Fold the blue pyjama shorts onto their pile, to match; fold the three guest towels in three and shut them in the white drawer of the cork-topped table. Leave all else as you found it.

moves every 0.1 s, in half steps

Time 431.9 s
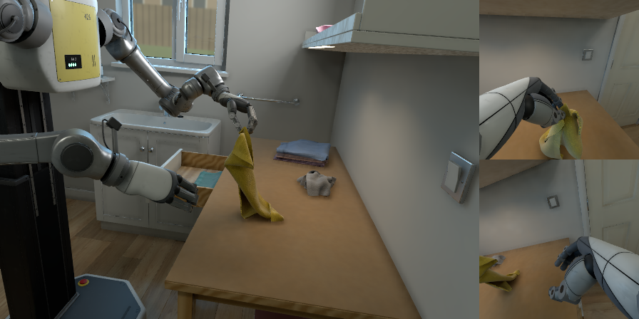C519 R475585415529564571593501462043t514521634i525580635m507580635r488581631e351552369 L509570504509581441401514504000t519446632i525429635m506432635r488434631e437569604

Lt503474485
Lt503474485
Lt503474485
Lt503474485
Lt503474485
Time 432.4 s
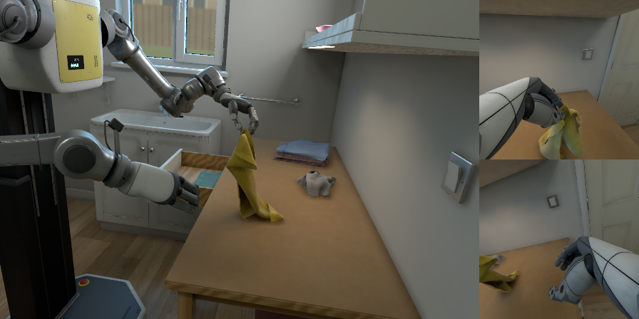C519 R476586415528564571593501462043t514521634i525580635m507580635r488581631e351552369 L509570504509581442401514504000t519446632i525429635m506432635r488434631e437569604

Lt503474485
Lt503474485
Lt503474485
Lt503474485
Lt503474485
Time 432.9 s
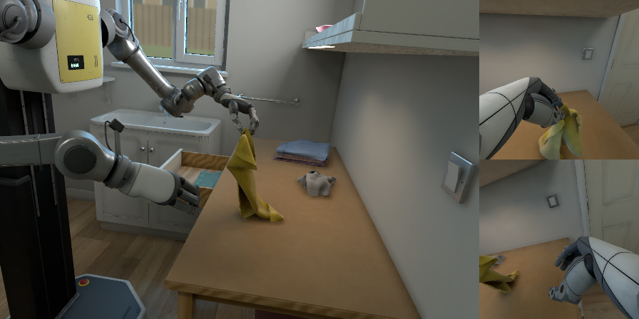C519 R476586415528564571593501462043t514521634i525580635m507580635r488581631e351552369 L510570503509581442401513504000t519446632i525429635m506432635r488434631e437569604

L497494502t503474485
L498486501t503474485
L502472499t503474485
L503458498t503474485
L502448496t503474485
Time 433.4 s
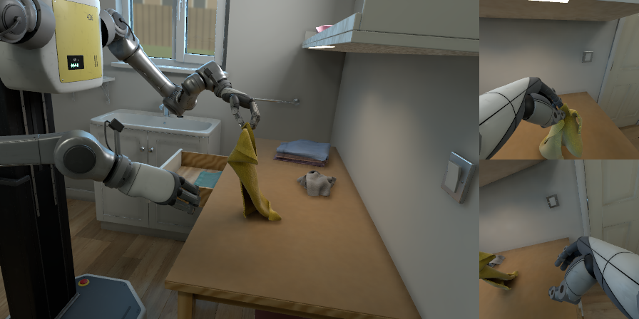C519 R476586415528564571593501462043t514521634i525580635m507580635r488581631e351552369 L510565503509581442401513504000t519446632i525429635m506432635r488434631e440567603

L502446496t503474485
L502444496t503474485
L502444496t503474485
L502446496t503474485
L502446496t503474485e533468493
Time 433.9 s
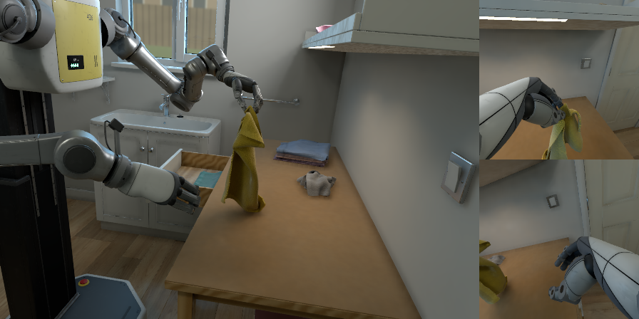C519 R476586415528564571593501462043t514521634i525580635m507580635r488581631e351552369 L512551501509581442401513504000t519446632i525429635m506432635r488434631e448561601

L502446496t503474485
L502444496t503474485
L502446496499500498500t503474485
L502446496t503474485
L502450496t503474485
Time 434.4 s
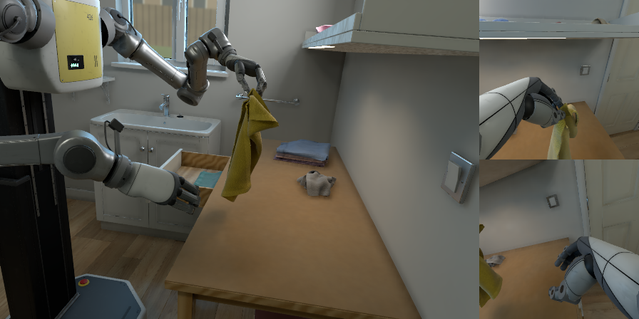C519 R476586415528564571593501462043t514521634i525580635m507580635r488581631e351552369 L513538499510580441401514503000t519446632i525429635m506432635r488434631e455553599

L502458499t503474485
L500472500t503474485
L499486503t503474485
Lt503474485
Lt503474485
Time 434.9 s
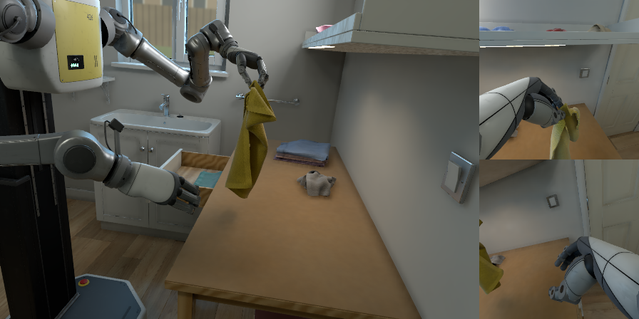C519 R476586415528564571593501462043t514521634i525580635m507580635r488581631e351552369 L513533499509580441401514503000t519446632i525429635m506432635r488434631e458550597

L497498502t503474485
Lt503474485
Lt503474485
Lt503474485
Lt503474485
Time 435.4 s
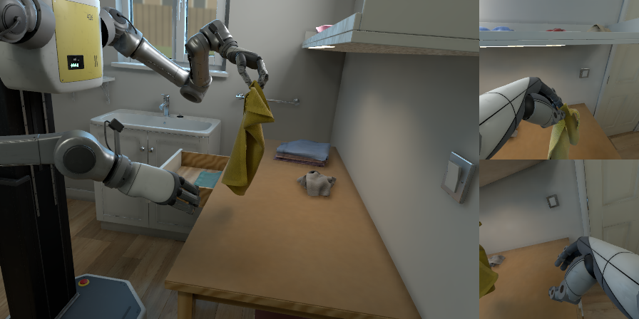C519 R476586414528564571593501462043t514521634i525580635m507580635r488581631e351552369 L513533499509580441401514503000t519446632i525429635m506432635r488434631e458550597

Lt503474485
Lt503474485
Lt503474485
Lt503474485
Lt503474485
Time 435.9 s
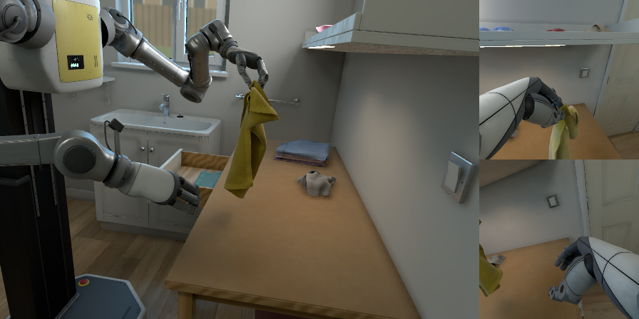C519 R476586415528564571593501462043t514521634i525580635m507580635r488581631e351552369 L513533499509580441401514503000t519446632i525429635m506432635r488434631e458550597

Lt503474485
Lt503474485
Lt503474485
Lt503474485
Lt503474485
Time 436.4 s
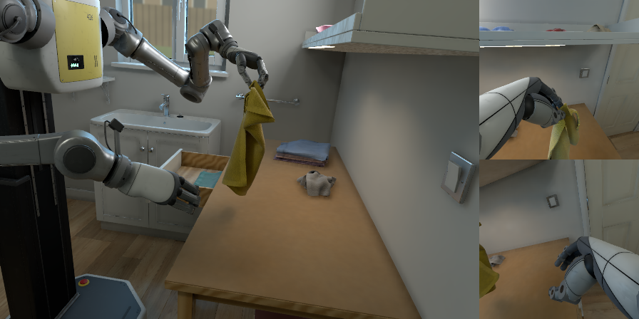C519 R476586415528564571593501462043t514521634i525580635m507580635r488581631e351552369 L513533499509580441401514503000t519446632i525429635m506432635r488434631e458550597

Lt503474485
Lt503474485
Lt503474485
Lt503474485
Lt503474485
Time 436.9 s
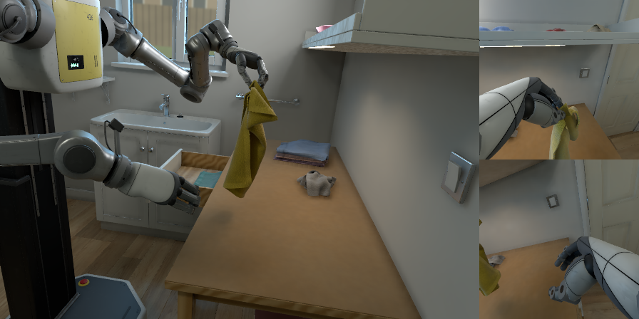C519 R476586415528564571593501462043t514521634i525580635m507580635r488581631e351552369 L513533499509580441401514503000t519446632i525429635m506432635r488434631e458550597

Lt503474485
Lt503474485
Lt503474485
Lt503474485
Lt503474485
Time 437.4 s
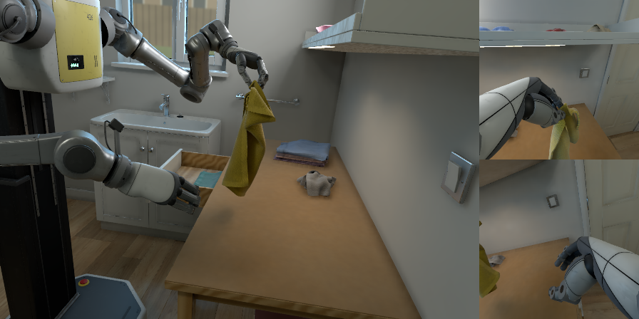C519 R476586415528564571593501462043t514521634i525580635m507580635r488581631e351552369 L513533499509580441401514503000t519446632i525429635m506432635r488434631e458550597

Lt503474485
Lt503474485
Lt503474485
Lt503474485
Lt503474485
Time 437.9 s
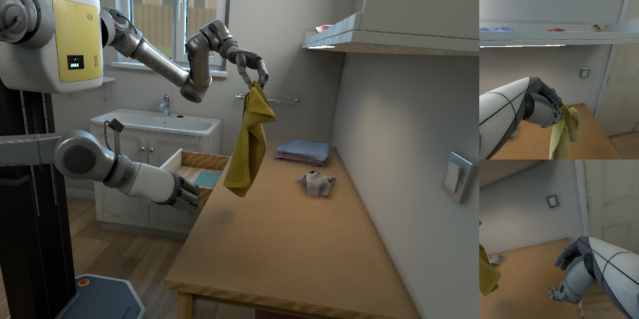C519 R476586415528564571593501462043t514521634i525580635m507580635r488581631e351552369 L513533499509580441401514503000t519446632i525429635m506432635r488434631e458550597

Lt503474485
Lt503474485
Lt503474485
Lt503474485
Lt503474485
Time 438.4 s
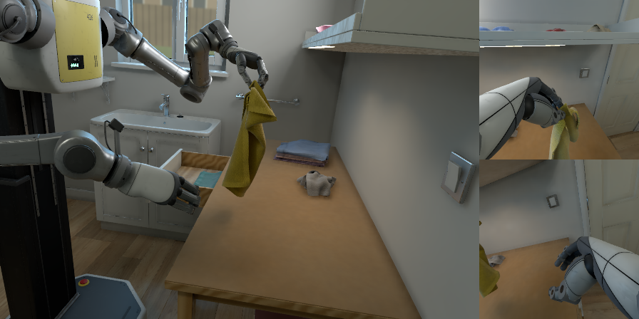C519 R476586415528564571593501462043t514521634i525580635m507580635r488581631e351552369 L513533499509580441401514503000t519446632i525429635m506432635r488434631e458550597

Lt503474485
Lt503474485
Lt503474485
Lt503474485
Lt503474485
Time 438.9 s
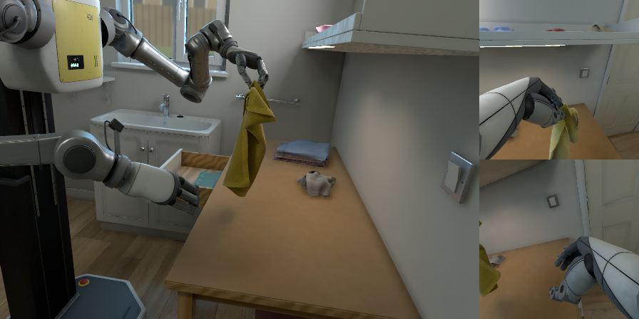C519 R476586415528564571593501462043t514521634i525580635m507580635r488581631e351552369 L513533499509580441401514503000t519446632i525429635m506432635r488434631e458550597

Lt503474485
Lt503474485
Lt503474485
Lt503474485
Lt503474485
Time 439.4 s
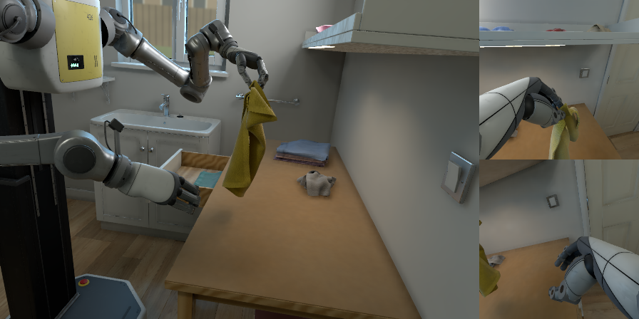C519 R476586415528564571593501462043t514521634i525580635m507580635r488581631e351552369 L513533499509580441401514503000t519446632i525429635m506432635r488434631e458550597

Lt503474485
Lt503474485
Lt503474485
Lt503474485
Lt503474485
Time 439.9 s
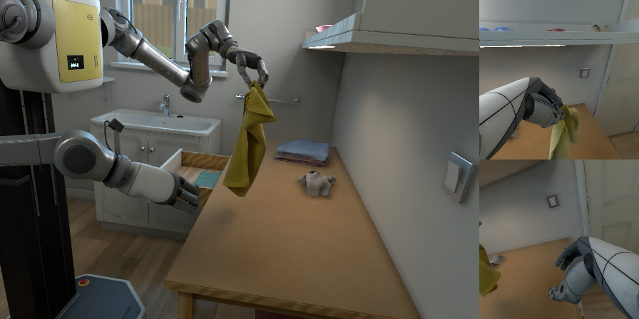C519 R476586415528564571593501462043t514521634i525580635m507580635r488581631e351552369 L513533499509580441401514503000t519446632i525429635m506432635r488434631e458550597

Lt503474485
Lt503474485
Lt503474485
Lt503474485
R497498507496498498500 L498496501t503474485
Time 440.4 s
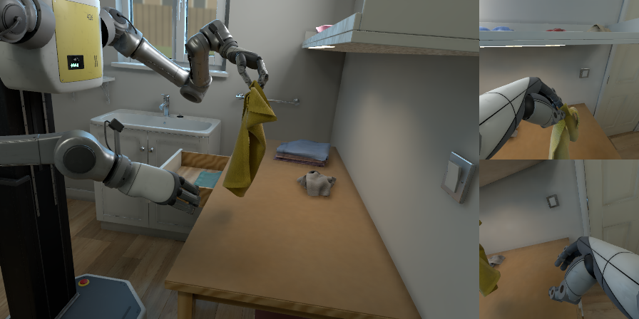C519 R476586415528564571593501462043t514521634i525580635m507580635r488581631e351552369 L513533499509580441401514503000t519446632i525429635m506432635r488434631e458550597

R495500510492494495500 L498496501500498500500t503474485
R495500518487490491500 L498494501t503474485
R492500521481486488500 L498492501500496500500t503474485
R491500527479484485500 L497492499500496500500t503474485
R490502530479482485500 L497492499500494500500t503474485
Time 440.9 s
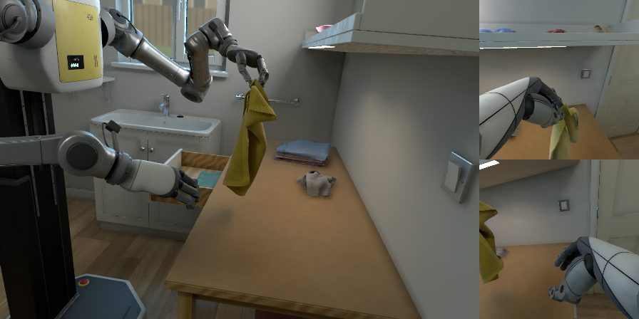C519 R475587419527571564596487473043t514521634i525580635m507580635r488581631e351552369 L513532498511581442401514501000t519446632i525429635m506432635r488434631e459549595

R491502531479482485500 L497492499t503474485
R493502530477482486500 L497492499502496499500t503474485
R494502532477484486500 L497492499502494499500t503474485
R492500533480484487500 L497490499t503475485
R493500535480484487500 L497490499499496498500t503475485
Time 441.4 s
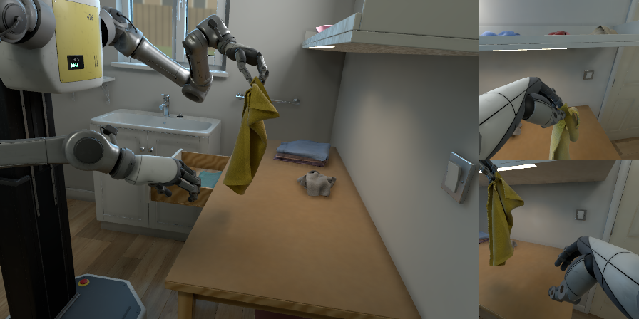C519 R473588426528580554596472492043t514521634i525580635m507580635r488581631e352554370 L514530497514581443401514497000t519446632i525429635m506432635r488434631e461549593

R493502535480482487500 L497490499500496500500t503475485
R493502538479482485500 L496490498500494500500t503475486
R493502538479482485500 L498490497t503474486
R494500539479484485500 L497490499500496500500t503474486
R494500539480484487500 L497490499500496500500t503474486
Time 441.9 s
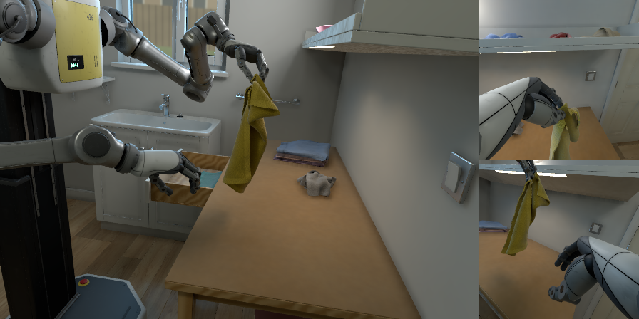C519 R472589434531585542591460512043t514521634i525580635m507580635r488581631e354557372 L513528496516581444401514493000t519446632i525429635m506432635r488434631e462548590

R496500538480484487500 L497488499500494500500t503475485
R497500540477482486500 L498490497500494500500t503475485
R495500541477482486500 L498490497t503475485
R495500541479482485500 L498490497500496500500t503475486
R496500543480484487500 L497488499499494498500t503475486
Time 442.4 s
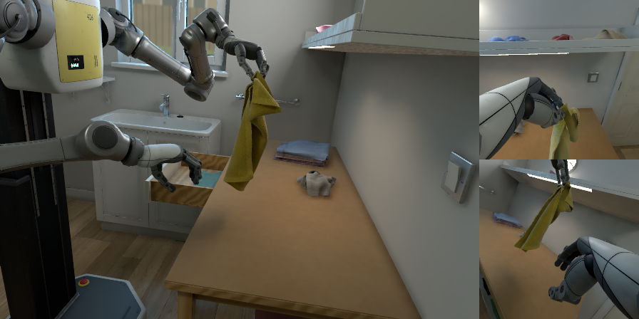C519 R472590444536588530582454534043t514521634i525580635m507580635r488581631e358559374 L514526495518581444402514488000t519446632i525429635m506432635r488434631e464546587

R496500543480484487500 L497488499499494498500t503475486
R497498544480482487500 L497490499500496500500t503475486e508490495
R496500543477482486500 L498490497500496500500t503475486
R497500544477484486500 L498488497500496500500t503475486
R497500544480484487500 L498488497500494500500t503475486
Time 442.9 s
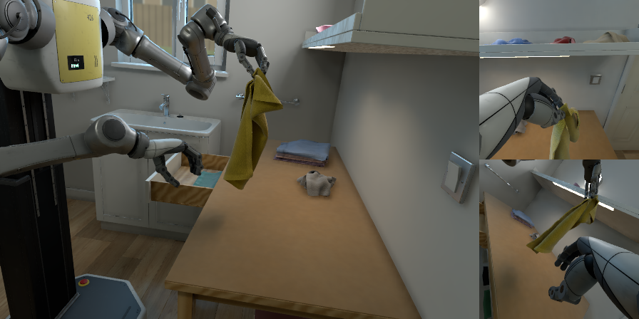C519 R472591454544588519570454554043t514521634i525580635m507580635r488581631e364563376 L514523494521581445402515484000t519446632i525429635m506432635r488434631e466545585

R498498546478484488500 L496488498500494500500t503475486
R498498546475484487500 L496488498500494500500t503475486
R498498549475486487500 L496488498500492500500t503475486
R499498550476486489500 L498488497500492500500t503475486
R500498552476486489500 L498488497500492500500t503475486
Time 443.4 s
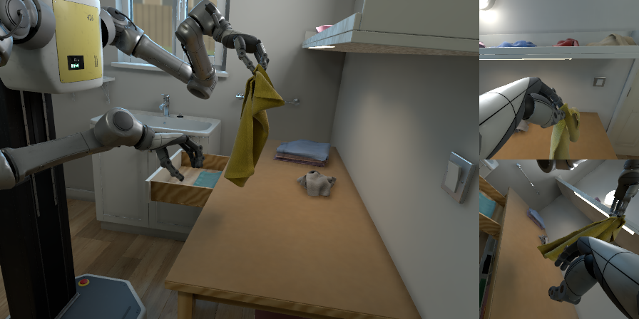C519 R472590465551586507557460572043t514521634i525580635m507580635r488581631e373566380 L514521493524581447404515478000t519446632i525429635m506432635r488434631e468543581

R501498554476486489500 L498488497500494500500t503475486
R499500555476486489500 L498488497500492500500t503475486
R500500557476486489500 L498486497499492498500t503475486
R500500557475486487500 L497486495499492498500t503475486
R501498558474486488500 L495486496500494500500t503475486
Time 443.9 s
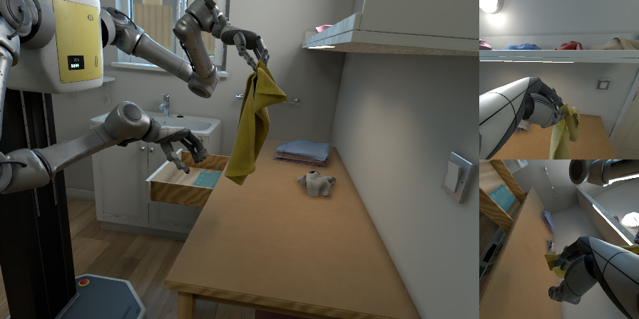C519 R473591479560580495544472585043t514521634i525580635m507580635r488581631e385571387 L514518491528581448405515472000t519446632i525429635m506432635r488434631e469541577

R500498561475484490500 L497486495500492500500t503475486
R500500561476484489500 L498484497500492500500t503475486
R500502561476486489500e560504540 L497486495500492500500t503475486
R500500561476486489500 L497486495500492500500t503475486
R503498564476486489500 L497486495500494500500t503475486
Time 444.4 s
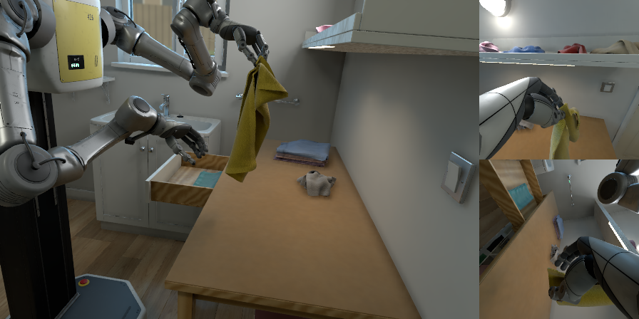C519 R475591494569571487530488595043t514521634i525580635m507580635r488581631e400573397 L514515490532581450407515465000t519446632i526429635m506432635r488434631e471538572

R503500564476486489500 L497486495500494500500t503475486
R502500556480488491500 L498486497500494500500t503475486
R502500541484490493500 L498490497500494500500t503475486
R500498523491494496500 L496492498t503475486
Lt503475486
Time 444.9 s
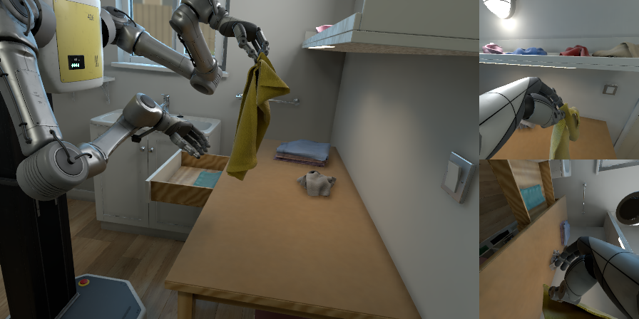C519 R476591504575564483522500597043t514521634i525580635m507580635r488581631e410574407 L514513489533581451409514462000t519446632i526429635m506432635r488434631e472536568

Lt503475486
Lt503475486
Lt503475486
Lt503475486
Lt503475486
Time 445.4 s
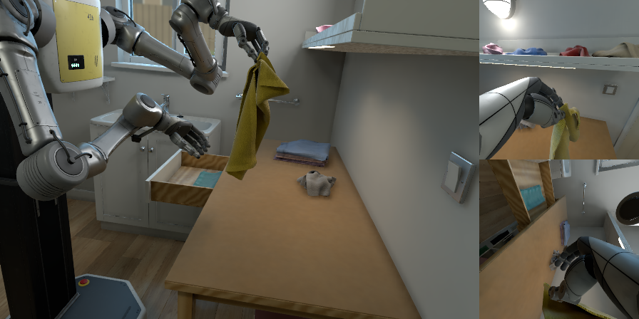C519 R476591504574564483522500597043t514521634i525580635m507580635r488581631e410574407 L514513489533581451409515462000t519446632i526429635m506432635r488434631e472536568

L497500499t503475486
Lt503475486
Lt503475486
Lt503475486
Lt503475486
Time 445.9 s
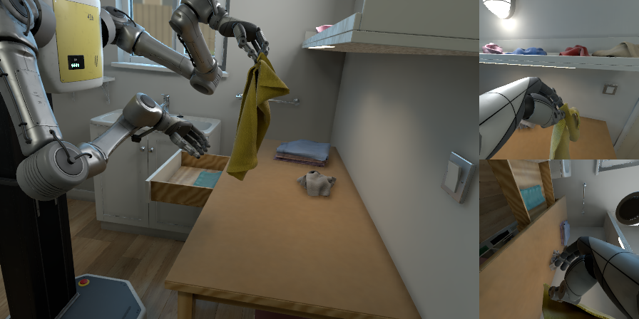C519 R476591504574564483522500597043t514521634i525580635m507580635r488581631e410574407 L514513488533581451409515462000t519446632i526429635m506432635r488434631e472536568

Lt503475486
Lt503475486
Lt503475486
Lt503475486
Lt503475486
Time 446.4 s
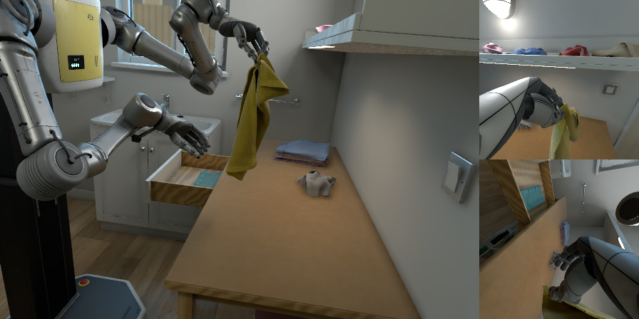C519 R476591504574564483522500597043t514521634i525580635m507580635r488581631e410574407 L514513488533581451409515462000t519446632i526429635m506432635r488434631e472536568

Lt503475486
Lt503475486
Lt503475486
Lt503475486
Lt503475486
